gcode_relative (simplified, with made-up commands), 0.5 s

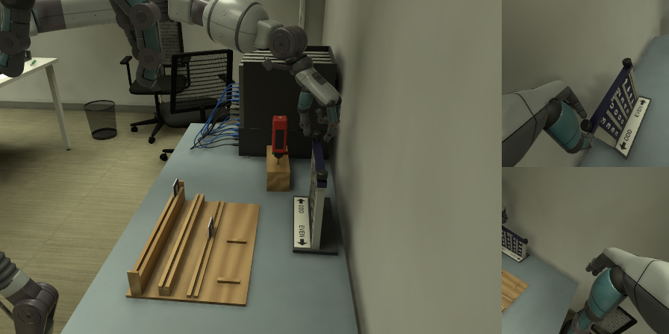R 605 -339 1339, 0 0 -100, 100 0 0, 119, tips 21 -14 152, 30 130 154, 6 130 155. L 906 286 1007, 0 1 -100, -86 51 0, 22, tips 21 -29 153, 22 -87 155, 9 -54 91. Base. Camera 808 -720 1433, -7 88 -47, 100 8 0

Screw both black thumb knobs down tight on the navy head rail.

T2 G91 G1 X-1.1 Y0.4 Z24.4 A0.0 B0.0 C0.0 S21.5
T2 M100 (middle) 0.4 -0.4 1.3
